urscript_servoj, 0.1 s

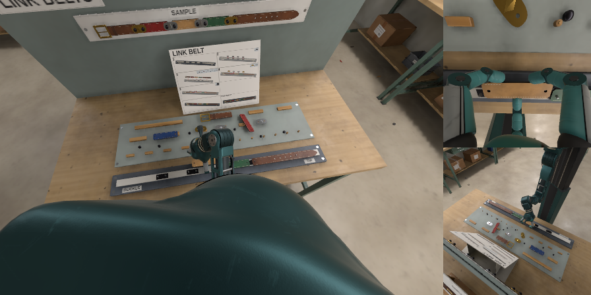R joints -23 3 123 38 -104 130, 343 183 30, 0 1 -100, -1 -100 -1, 47, tips 0 -32 140, 26 15 138, -28 16 139. Torso joints 695. Base. Head 19 62. Camera 90 21 713, 44 15 -89, 33 -95 0
servoj([-0.3959, 0.0513, 2.1537, 0.6650, -1.8113, 2.2760])
rq_move(174)
set_thumb([0.000, -0.032, 0.140])
set_index([0.026, 0.015, 0.138])
set_middle([-0.028, 0.016, 0.139])
set_torso([0.695])
set_base([0.000, 0.000, 0.0000])
set_head([0.3316, 1.0888])

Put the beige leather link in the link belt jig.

servoj([-0.3889, 0.0478, 2.1495, 0.6665, -1.8089, 2.2667])
rq_move(200)
set_thumb([0.000, -0.031, 0.140])
set_index([0.025, 0.014, 0.138])
set_middle([-0.024, 0.014, 0.137])
set_base([0.000, 0.000, -0.0001])
set_head([0.3294, 1.0888])
